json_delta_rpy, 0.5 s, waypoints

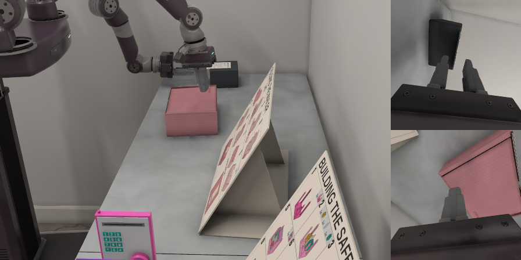R 573 -56 150, 14 6 -99, -92 39 -10, 0. L 531 399 78, 99 -6 -8, 8 0 100, 30. Base. Camera 564 -1489 666, -2 91 -42, 100 -1 -5

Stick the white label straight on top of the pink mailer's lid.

{"right": {"position": {"x": 0.0, "y": -0.7, "z": 0.0}}, "left": {"position": {"x": 40.5, "y": -4.1, "z": -1.1}, "rotation": {"roll": 0.6, "pitch": -0.2, "yaw": -0.1}}, "base": {"forward": 0.1, "left": 0.0, "turn_left": 0.0}}
